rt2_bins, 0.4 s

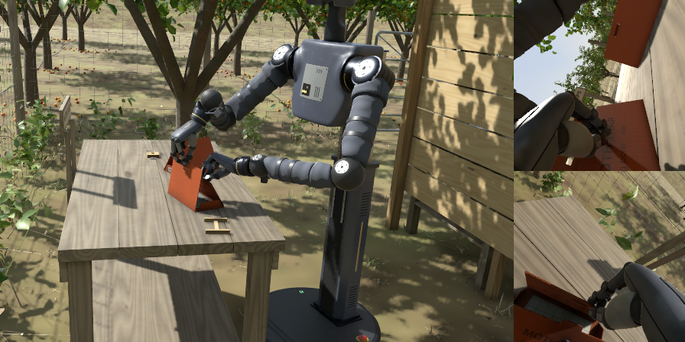R 532 -118 136, -5 1 -100, 100 -5 -5, 0, tips 14 38 125, 24 51 126, 7 53 124, -10 43 57, -22 42 52. L 464 -112 73, 67 -39 -63, 4 87 -49, 0, tips 15 -44 123, 24 -49 125, 6 -49 124, -10 -43 57, -22 -42 51. Base. Camera 1237 1400 616, -52 -80 -29, -85 53 7

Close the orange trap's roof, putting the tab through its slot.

0 121 126 129 127 156 164 225 128 120 128 128 136 128 128 135 128 128 128 129 128 128 128 129 128 127 128 128 130 255 127 139 132 129 123 130 129 124 130 128 128 128 128 128 127 128 128 128
